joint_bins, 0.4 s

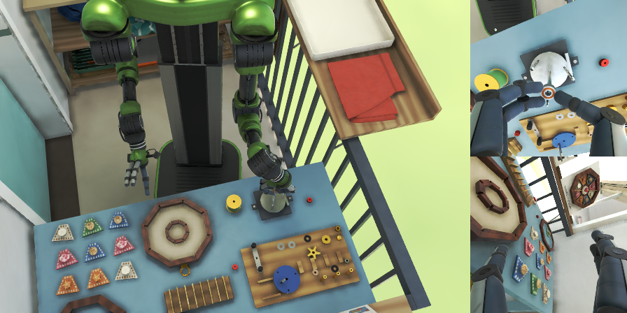R joints -10 -45 138 7 -49 12, 391 -169 153, 99 7 -15, 16 -26 95, 126, tips 0 -75 146, 12 74 147, -12 74 147. L joints 8 -7 130 -39 -105 -124, 385 333 121, 0 0 -100, 16 99 0, 13, tips 0 16 129, 12 -15 131, -12 -12 130. Torso joints 683. Base. Camera 1023 140 1674, -45 2 -89, -1 100 3

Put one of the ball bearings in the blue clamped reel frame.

128 128 128 128 128 128 255 128 128 128 128 128 128 128 128 128 129 128 122 128 131 130 18 128 128 128 128 128 128 128 128 128 128 128 128 128
